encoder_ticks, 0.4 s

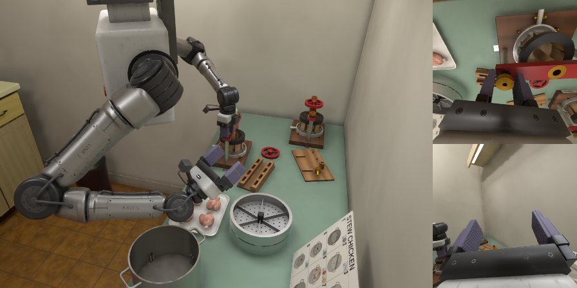R joints -59 10 25 139 -8 44 35, 199 -324 1256, 82 28 49, 28 -96 9, 94. L joints 58 50 -99 120 54 -73 -149, 356 210 1013, 0 0 -100, 71 70 0, 35. Torso joints 666. Base. Camera -6 -991 1757, 21 81 -54, 97 -25 0
1377,2163,2335,3632,1953,2545,2449,94,2707,2619,924,3408,2666,1221,355,35,666,0,0,2048

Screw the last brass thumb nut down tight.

1377,2162,2335,3632,1953,2545,2449,94,2686,2621,950,3408,2661,1209,475,44,666,0,0,2048
